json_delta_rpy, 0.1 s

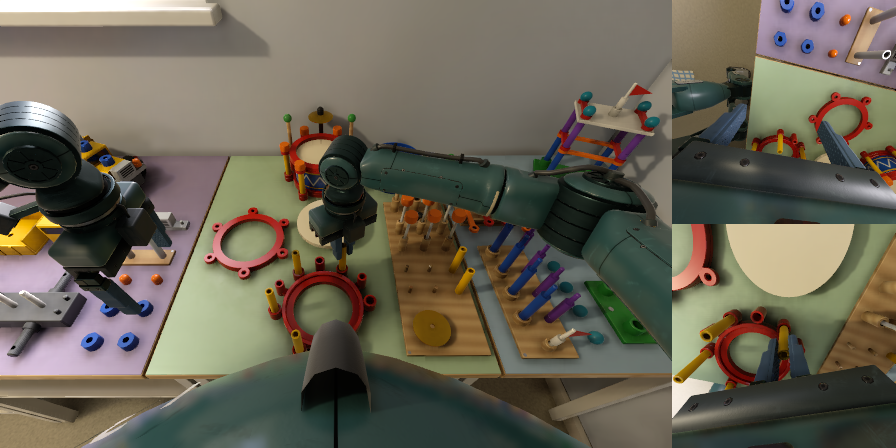R 461 -13 78, 0 0 -100, 50 -87 0, 14. L 343 269 185, 1 -1 -100, 100 0 1, 100. Base. Head 0 48. Camera 108 0 546, 67 0 -74, 0 -100 0

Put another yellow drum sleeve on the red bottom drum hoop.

{"right": {"position": {"x": 0.0, "y": 0.1, "z": -4.0}, "grip": 0.07}}
